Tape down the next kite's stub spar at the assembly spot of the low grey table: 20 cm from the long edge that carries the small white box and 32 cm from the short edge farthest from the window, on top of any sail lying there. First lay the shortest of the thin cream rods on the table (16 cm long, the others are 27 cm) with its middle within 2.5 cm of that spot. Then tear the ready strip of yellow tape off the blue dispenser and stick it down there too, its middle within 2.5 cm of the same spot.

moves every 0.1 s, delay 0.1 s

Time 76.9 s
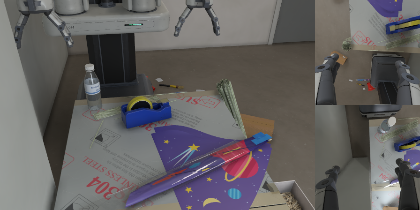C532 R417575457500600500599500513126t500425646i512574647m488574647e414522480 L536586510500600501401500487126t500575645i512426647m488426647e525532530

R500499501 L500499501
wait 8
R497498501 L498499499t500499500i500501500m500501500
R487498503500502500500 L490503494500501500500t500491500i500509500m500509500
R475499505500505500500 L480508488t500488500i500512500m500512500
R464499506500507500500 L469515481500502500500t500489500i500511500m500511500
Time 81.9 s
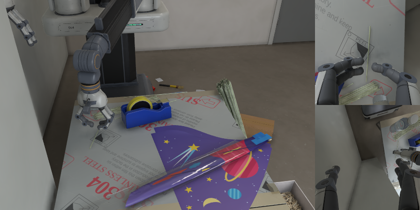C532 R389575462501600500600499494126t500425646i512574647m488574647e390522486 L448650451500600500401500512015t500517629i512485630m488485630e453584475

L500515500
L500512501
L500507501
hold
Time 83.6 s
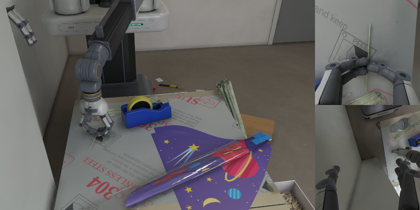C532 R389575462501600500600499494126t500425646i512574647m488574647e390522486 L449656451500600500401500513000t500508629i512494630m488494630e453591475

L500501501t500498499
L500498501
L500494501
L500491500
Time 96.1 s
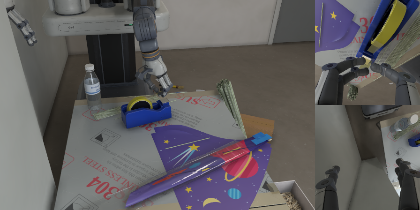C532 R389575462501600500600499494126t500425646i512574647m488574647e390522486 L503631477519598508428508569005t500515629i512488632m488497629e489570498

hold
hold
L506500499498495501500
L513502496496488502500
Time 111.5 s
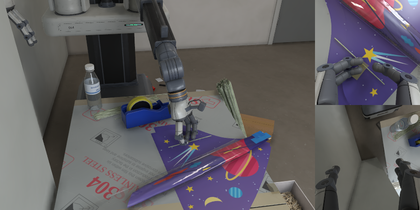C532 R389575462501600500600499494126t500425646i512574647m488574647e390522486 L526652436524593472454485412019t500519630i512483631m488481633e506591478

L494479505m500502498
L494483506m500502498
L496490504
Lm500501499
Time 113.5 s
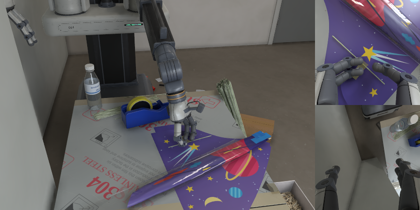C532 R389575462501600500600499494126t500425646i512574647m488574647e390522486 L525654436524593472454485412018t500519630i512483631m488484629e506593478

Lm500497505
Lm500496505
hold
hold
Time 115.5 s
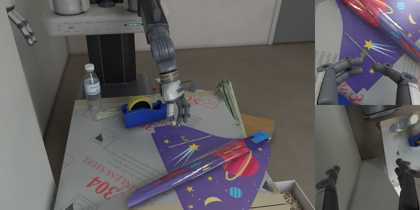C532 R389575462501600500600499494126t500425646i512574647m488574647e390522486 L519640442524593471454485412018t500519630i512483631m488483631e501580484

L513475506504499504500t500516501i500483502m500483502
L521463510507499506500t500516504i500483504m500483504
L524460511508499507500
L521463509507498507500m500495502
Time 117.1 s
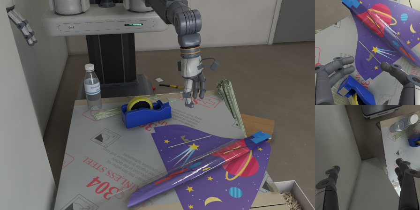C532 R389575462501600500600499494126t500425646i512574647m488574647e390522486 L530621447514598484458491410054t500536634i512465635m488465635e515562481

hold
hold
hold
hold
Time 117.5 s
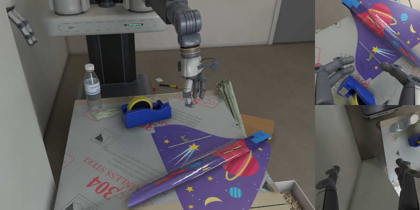C532 R389575462501600500600499494126t500425646i512574647m488574647e390522486 L530621447514598484458491410054t500536634i512465635m488465635e515562481

hold
hold
hold
hold
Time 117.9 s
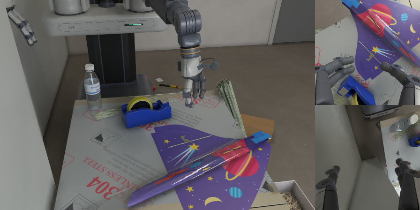C532 R389575462501600500600499494126t500425646i512574647m488574647e390522486 L530621447514598484458491410054t500536634i512465635m488465635e515562481

done
